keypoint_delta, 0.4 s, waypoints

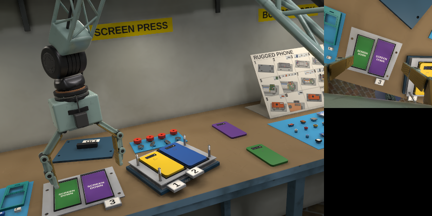R -251 428 729, 3 100 0, 87 -2 50, 176. Base. Camera 1277, -3 31 95, 100 9 0

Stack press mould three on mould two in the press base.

R475514489480496529508504470 B500500500
